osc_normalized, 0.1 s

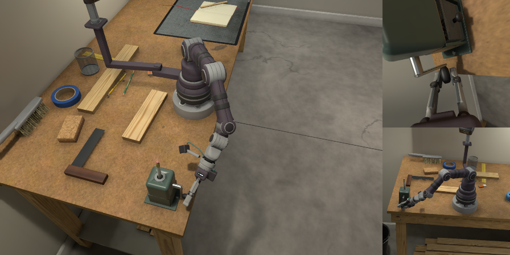R 406 97 936, 68 -28 -68, -71 0 -71, 17. Camera 714 209 1646, -61 -19 -77, -28 96 -2

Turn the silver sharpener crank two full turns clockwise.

[0.056, -0.001, 0.063, 0.000, 0.000, 0.000, 0.67]
